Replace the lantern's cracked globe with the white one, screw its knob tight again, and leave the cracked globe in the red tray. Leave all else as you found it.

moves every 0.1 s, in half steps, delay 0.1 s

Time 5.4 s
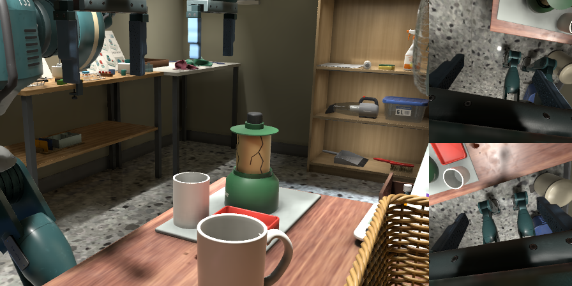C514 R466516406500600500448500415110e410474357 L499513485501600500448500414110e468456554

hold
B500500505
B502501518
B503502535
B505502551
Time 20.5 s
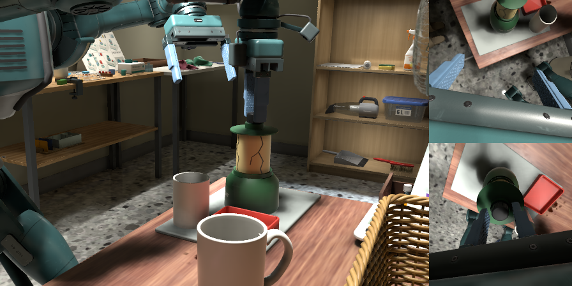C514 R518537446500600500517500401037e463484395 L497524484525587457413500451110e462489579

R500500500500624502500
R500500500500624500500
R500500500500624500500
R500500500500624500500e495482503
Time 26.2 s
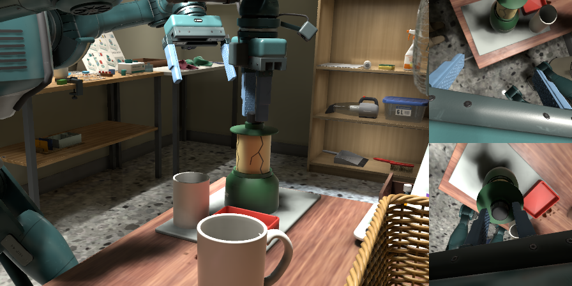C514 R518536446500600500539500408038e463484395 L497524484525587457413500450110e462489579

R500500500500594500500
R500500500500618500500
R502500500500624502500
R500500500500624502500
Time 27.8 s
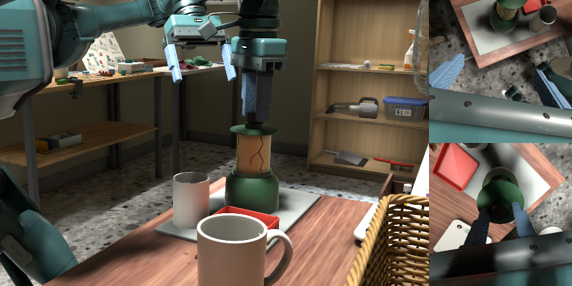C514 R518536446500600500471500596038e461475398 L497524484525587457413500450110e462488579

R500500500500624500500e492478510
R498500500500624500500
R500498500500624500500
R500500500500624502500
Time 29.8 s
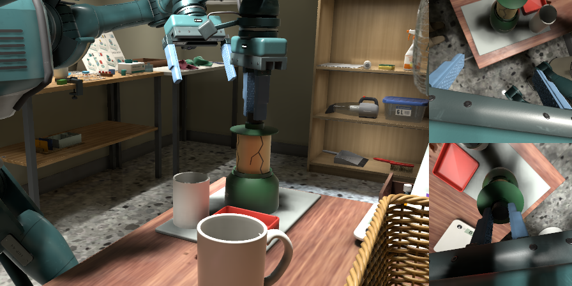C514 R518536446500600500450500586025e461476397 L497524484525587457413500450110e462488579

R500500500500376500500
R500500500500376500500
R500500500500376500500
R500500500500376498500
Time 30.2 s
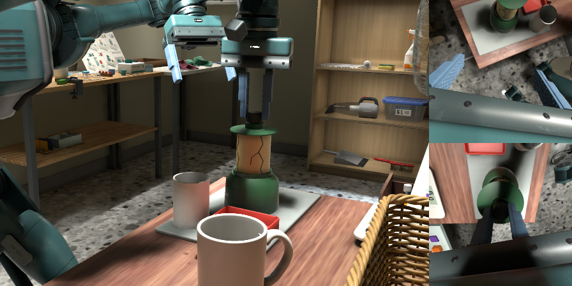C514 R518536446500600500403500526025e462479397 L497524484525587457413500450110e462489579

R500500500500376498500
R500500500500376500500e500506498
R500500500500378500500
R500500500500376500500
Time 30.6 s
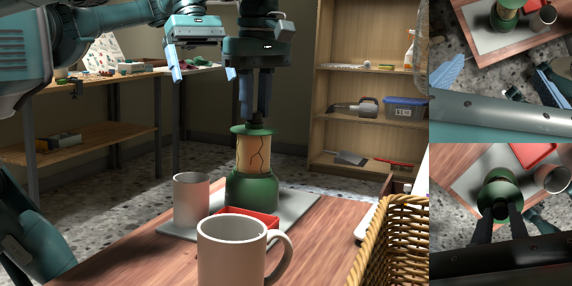C514 R518536446500600500427500432025e462481396 L497524484525587457413500450110e462488579

R500500498500376500500
R500500498500376498500
R500500498500384498500
R500500500500426500500
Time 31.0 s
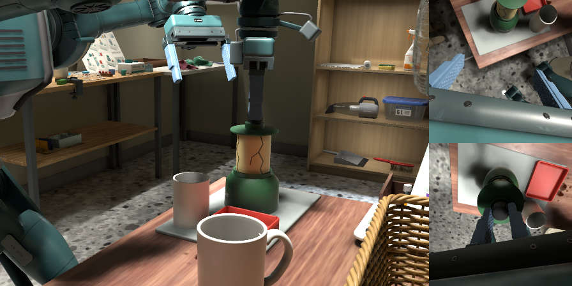C514 R518536446500600500507500400025e463484395 L497524484525587457413500450110e462488579

hold
R500500500500496500500
hold
R500500498500500500512
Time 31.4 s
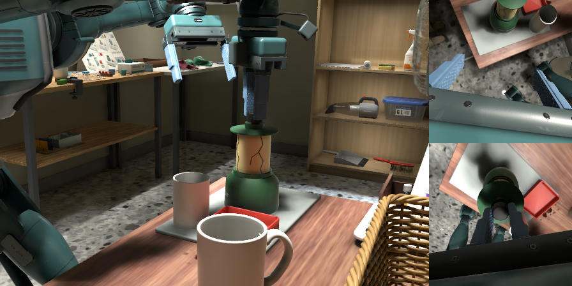C514 R518536446500600500539500408025e463485395 L497524484525587457413500451110e462488579

hold
hold
hold
R500500502500508500500
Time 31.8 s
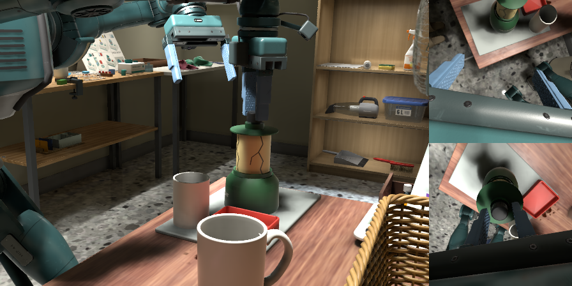C514 R518536445500600500539500408037e463485395 L497524484525587457413500451110e462488579

R500500502500548500500
R500500500500594500500
R500500500500618502500e497488503
R500500500502624502500
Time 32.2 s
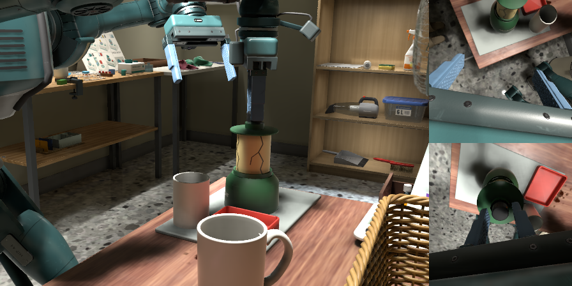C514 R518536446500600500506500400037e463484395 L497524484525587457413500450110e462488579

R500500500500624500500
R500500500500624500500
R500500500500624500500e497484503
R500500502500624500500
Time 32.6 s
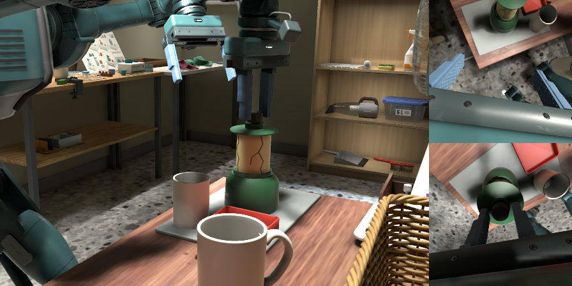C514 R518536446500600500419500441037e462482396 L497524484525587457413500450110e462488579

R500500502500624500500
R500500500502624502500
R500500498500622502500
R500500500500624500500e495482505
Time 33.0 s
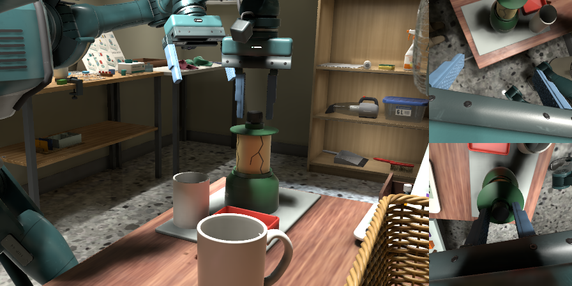C514 R518536446500600500404499527037e462479396 L497524484525587457413500451110e462488579

R500500502500624500500
R500500500500624500500
R500500500500624502500
R500500500500624502500
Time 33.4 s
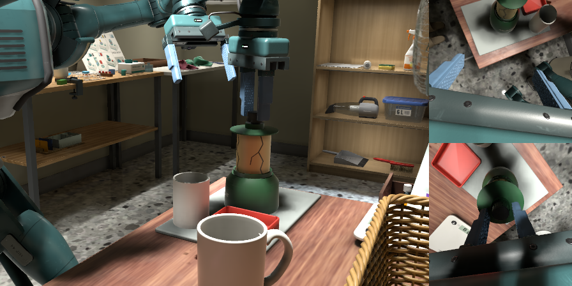C514 R518536446500600500460500592037e461476398 L497524484525587457413500450110e462489579

R500498500500622500500e494480509
R500500500500622500500
R500500500500624500500
R500500500500624502500
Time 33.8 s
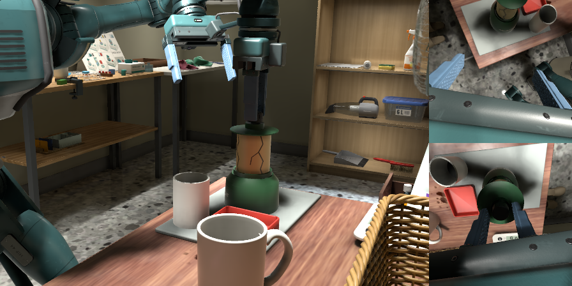C514 R518536446500600500546500589037e460472399 L497524484525587457413500451110e462489579

R500500500500624502500
R500500500500616500483e493480513
R500500500500574500500
R500498500500528500500
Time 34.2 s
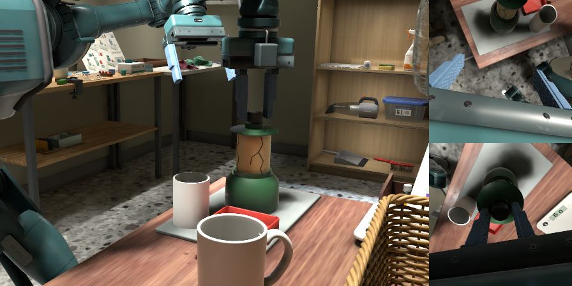C514 R518536446500600500597500525031e459469402 L497524484525587457413500450110e462489579

hold
R500500500500492500500
R500500500500450500500
R500500500500404500494
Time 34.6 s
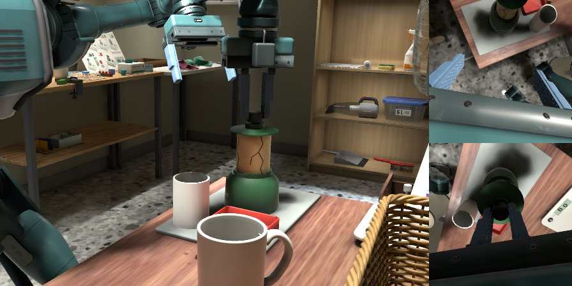C514 R518536446500600500597500525025e458468402 L497524484525587457413500451110e462489579

R500500500500382500500
R500500500500378500500
R500500500500376498500
R500500500500376498500e504510493
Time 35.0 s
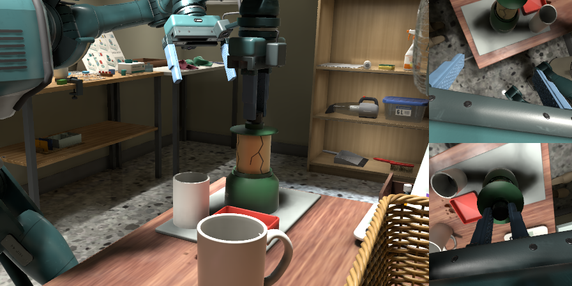C514 R518536446500600500546500589025e460472400 L497524484525587457413500451110e462489579

R500500500500376498500
R500500500500376500500
R500500500500376500500
R500500500500376500500
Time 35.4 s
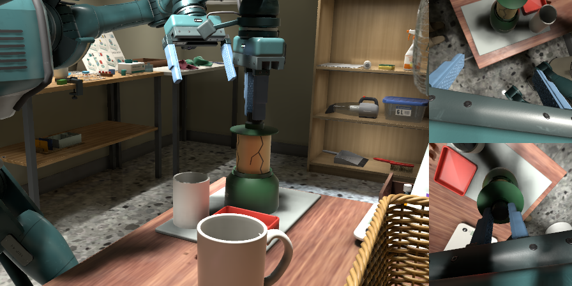C514 R518536446500600500459500591025e461475398 L497524484525587457413500450110e462489579

R500500500500376498500
R500500500500376498500
R500500500500376498500
R500500500500376500500e502508498
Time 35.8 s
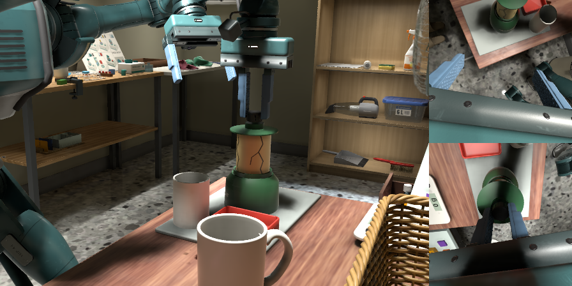C514 R518536446500600500403500526025e461478396 L497524484525587457413500450110e462489579

R500500500500376500500
R500500500500376498500
R500500500500376498500
R500500500500376498500
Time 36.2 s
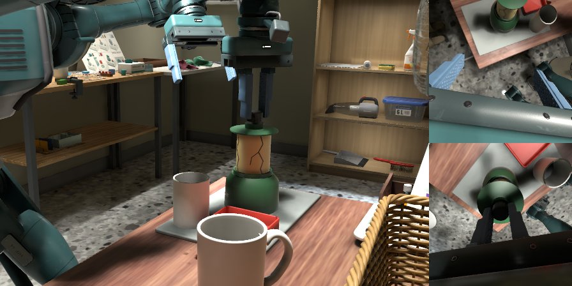C514 R518536446500600500419500441025e462481396 L497524484525587457413500451110e462488579

R500500500500376500500
R500500500500376500500
R500500500502376498500
R500500498502384498500
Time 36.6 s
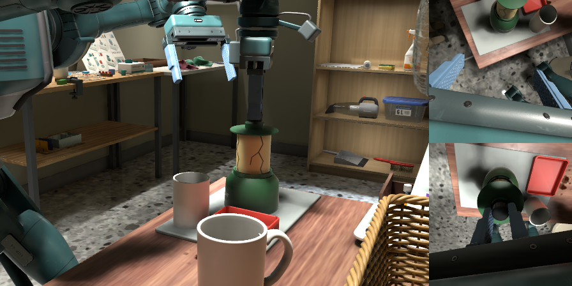C514 R518536446500600500485500401025e463483396 L497524484525587457413500451110e462488579

R500500498500426500500
R500500500500472500500
hold
R500500498500500500500
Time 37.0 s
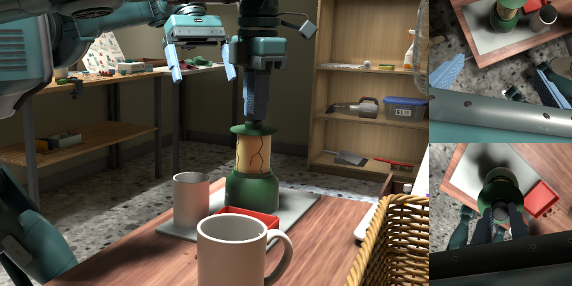C514 R518536446500600500539500408025e463485395 L497524484525587457413500450110e462488579

hold
R500500498500500500512
hold
hold
hold
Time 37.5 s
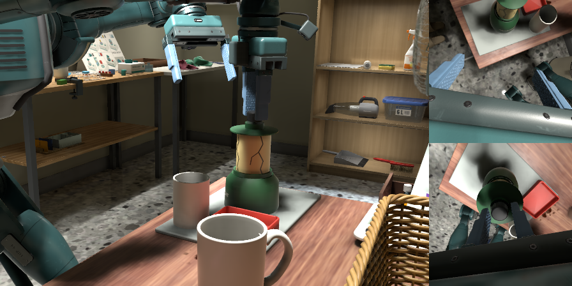C514 R518536445500600500539500408034e463485395 L497524484525587457413500450110e462488579

R500500502500508500500
R500500502500548500500e499490504
R500500500500594502500
R500500500500618502500
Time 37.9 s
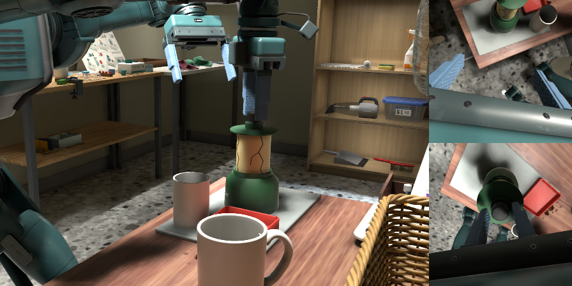C514 R518536446500600500526500403037e463484395 L497524484525587457413500450110e462488579

R500500500500624500500
R500500500500624500500
R500500500500624500500e497484503
R500500500500624502500
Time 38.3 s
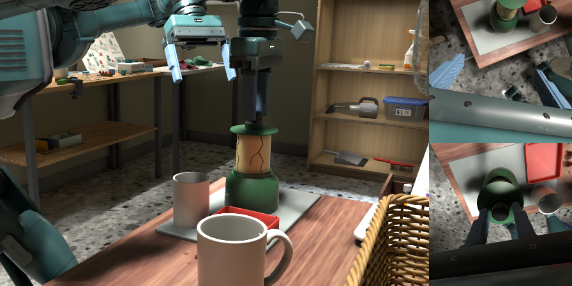C514 R518536446500600500453500412037e462482395 L497524484525587457413500450110e462489579

R500498502500624502500
R500500500500624500500
R500500500500622500500
R500500498500622500500
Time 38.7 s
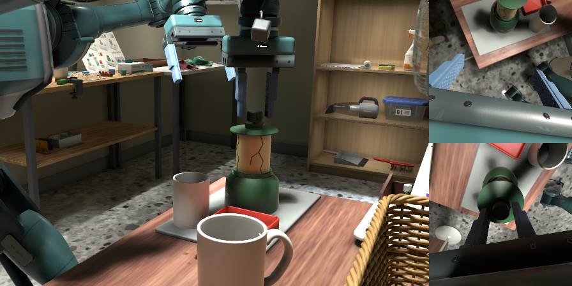C514 R518536446500600500400500493037e462480396 L497524484525587457413500451110e462488579

R500500500500624500500e495482505
R500500500500624500500
R500500502500622500500
R500500502500622500500
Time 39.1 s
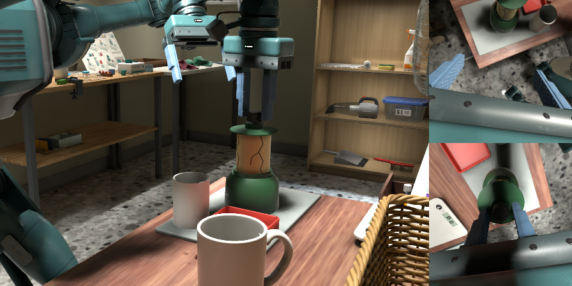C514 R518536446500600500432500573037e461477397 L497524484525587457413500451110e462489579

R500500500500624502500
R500498500500624502500
R500500500500624500500e494478511
R500500500500624500500
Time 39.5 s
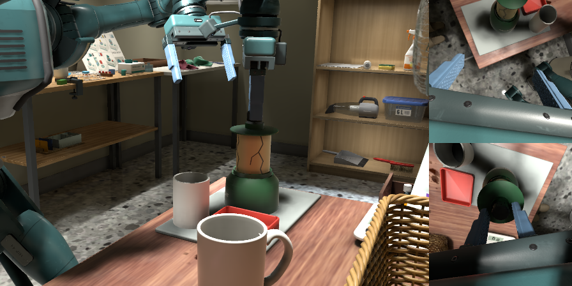C514 R518536446500600500514500599037e460474399 L497524484525587457413500450110e462489579

R500500500500622500500
R500500500500624500500
R500500500500624502500
R500500500500622502500
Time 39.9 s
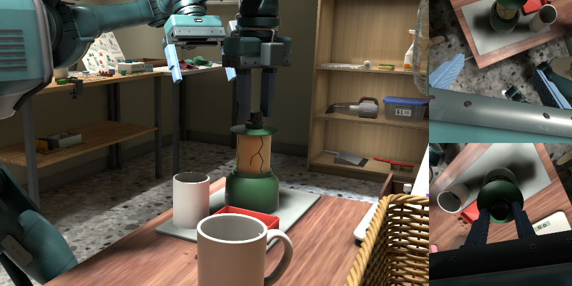C514 R518536446500600500586500551037e459470401 L497524484525587457413500451110e462488579

R500500500500622500500
R500500500500624500500e490476518
R498500500500616500483
R500498500500574500500
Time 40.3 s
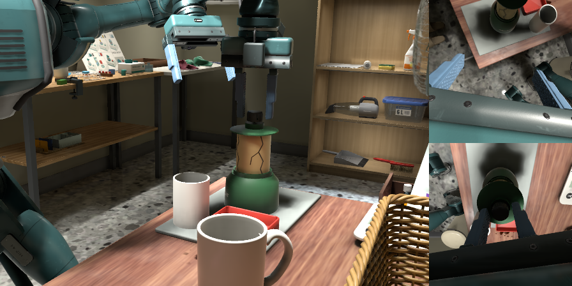C514 R518536446500600500594500466037e457466404 L497524484525587457413500451110e462488579

R500500500500528500500
hold
hold
R500500500500500500495
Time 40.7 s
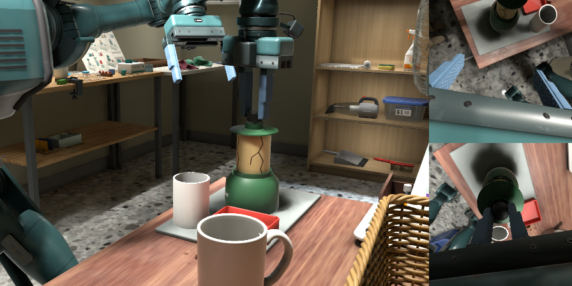C514 R518536446500600500578500437025e457464406 L497524484525587457413500451110e462488579

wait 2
R502500500500450500500
R502500500500400500500
R502500500500378500500
R502500500500378500500
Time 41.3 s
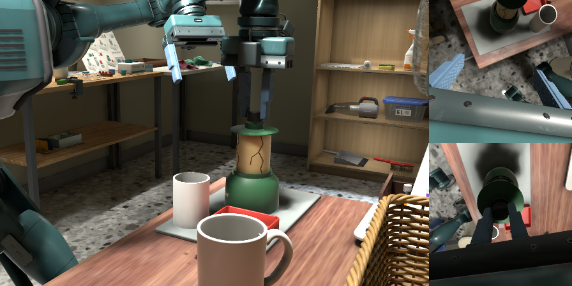C514 R518536446500600500594500467025e458466404 L497524484525587457413500450110e462488579

R502500500500378500500
R502500500502376498500
R500500500502376498500
R502500500500376498500
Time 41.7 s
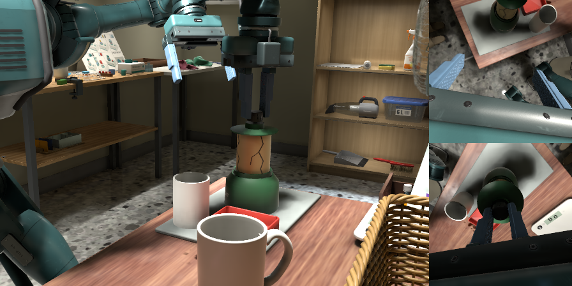C514 R518536446500600500585500552025e459470401 L497524484525587457413500450110e462488579

R502500502500376498500
R502500502500378498500e503512495
R502500500502378498500
R502500502502376498500
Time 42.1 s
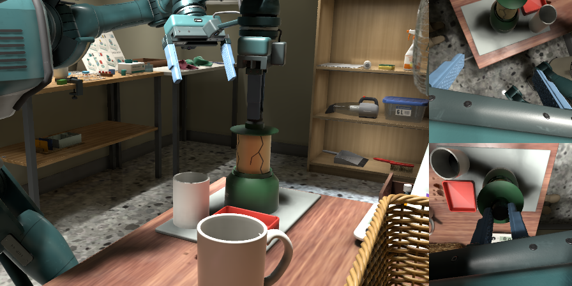C514 R518536446500600500513500599025e460474399 L497524484525587457413500450110e462488579

R502500502500376498500
R500500502500376498500
R500500500502376500500
R500500500502376500500
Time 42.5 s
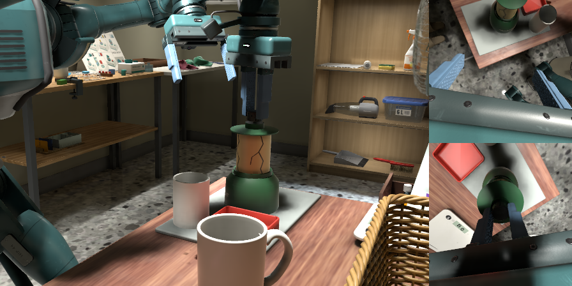C514 R518536446500600500431500573025e461477397 L497524484525587457413500450110e462489579

R500500502500376500500e501510496
R500500500500376498500
R500500500500376498500
R500500500500376500500
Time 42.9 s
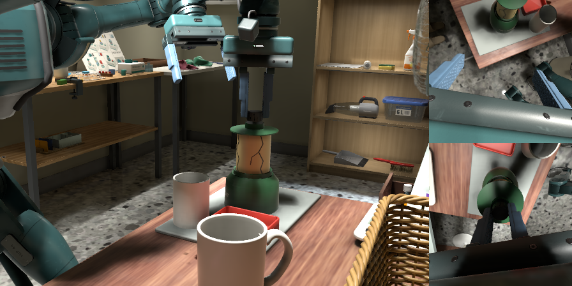C514 R518536446500600500400500492025e462480396 L497524484525587457413500451110e462488579

R500500500500378500500
R500500500502376498500
R500500500502376498500e501504496
R500500500500376500500
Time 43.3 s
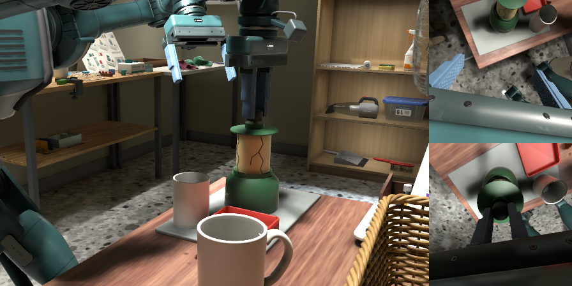C514 R518536446500600500443500418025e463483396 L497524484525587457413500451110e462489579

R500500500498376500500
R500500500500384500500
R500496500500426500500
R500494500500472500500
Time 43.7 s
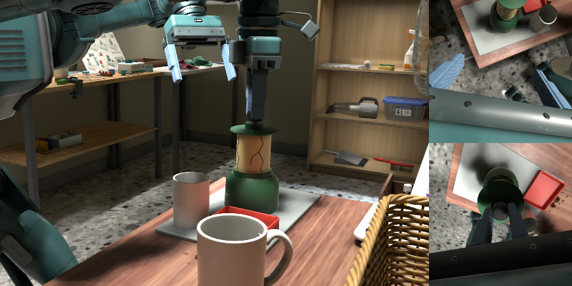C514 R518536446500600500527500404025e463484396 L497524484525587457413500450110e462489579

hold
hold
hold
R500496500
R498492500
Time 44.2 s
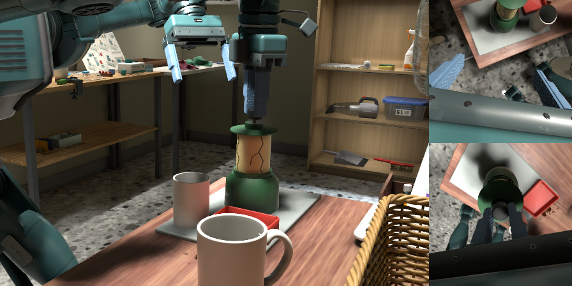C514 R518535446500600500539500408025e463484396 L497524484525587457413500450110e462489579

R497484495
R492480490500502498500 L500500498
R479480475500504498500 L504502491
R464488458500508500500 L510504482
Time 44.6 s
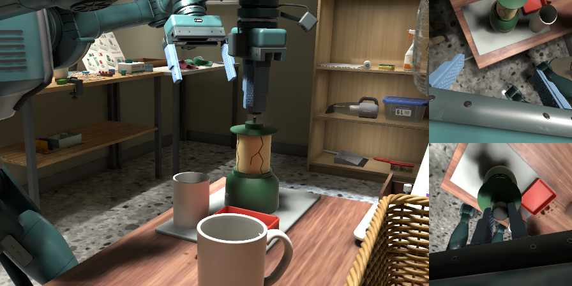C514 R517532445500600500538500408025e462483394 L497524484525587457413500451110e462489579

R453502441502512502500 L519506469
R445514431500514502500 L526510456
R440524428500514502500 L532512446
R440530428500514500500e453504414 L533514440
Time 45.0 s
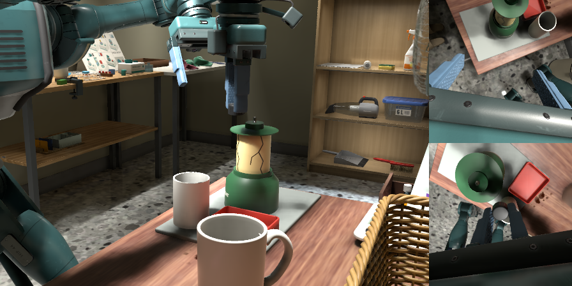C514 R510531436500600501532500405025e457482379 L500525479524587457413500451110e468488574

R440534428500516502500 L536512438e538490445
R440534428500516502500 L535512440
R440534428500514502500 L535512440498500498500
R442536428500514500500 L535514440
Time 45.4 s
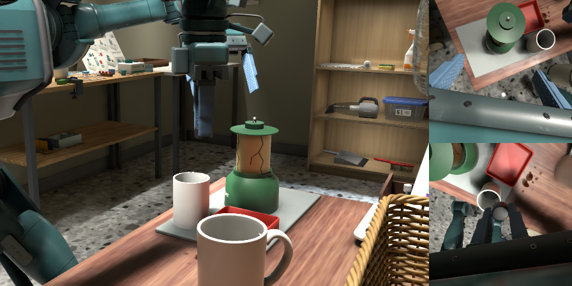C514 R495539419500600500521500402025e447483362 L508528465524587457413500451110e476486562

R446540435500514500500 L533512442
R453548443500512502500 L529510449
R464562458500508502500 L522508464
R478576471500506500500e476528478 L515504477
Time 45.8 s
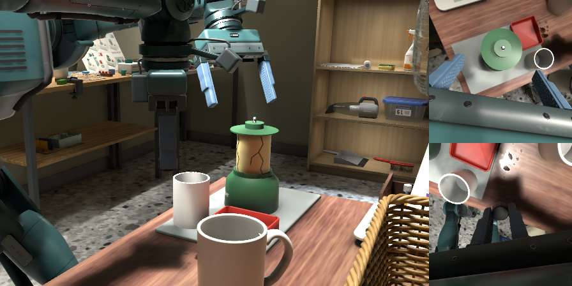C514 R484547405500600500511500401025e434488349 L515531453524587456413500451110e482487550

R488582487 L506500489
R497580495 L503500497
R500564500
R502542500
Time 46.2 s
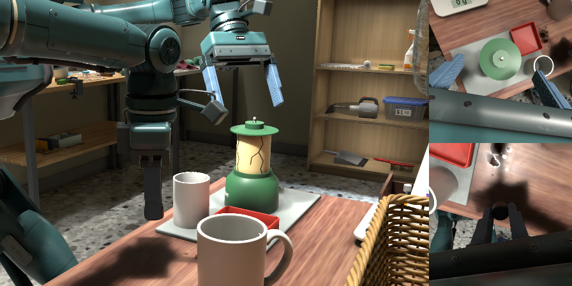C514 R481563401500600500509500400025e432495346 L517531450525586456413500451110e483488547

R500520500
R500506500
hold
hold
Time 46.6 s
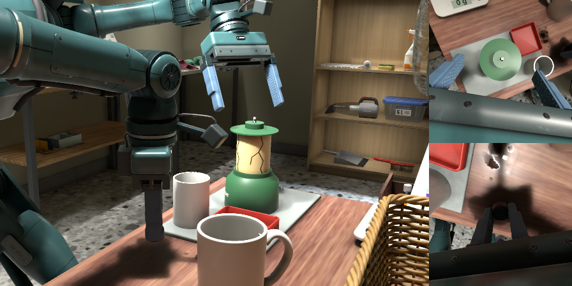C514 R481569401500600501509501400025e432498346 L517531450525586456413500451110e483488546

R500504500 L500504498
R500510500 L501510496500500500495
R500520500 L504520491
R500524500 L505526487500500500491
R500526500 L507530485e505504487
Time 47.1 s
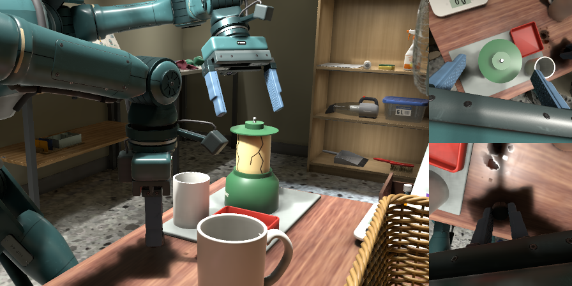C514 R481572401500600500509500400025e433499346 L517534449525586456413500451101e484489546

R500522500 L507530487500500500496e505506485
R500516500 L507528485
R500510500 L505528487
L504522491
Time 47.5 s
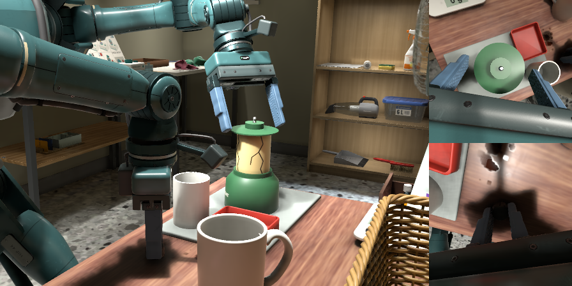C514 R481576401500600500509500400025e433501347 L519540446525586456413500451097e485491543

R500502500 L503514495
L503506497
R500502500 L500502498
hold
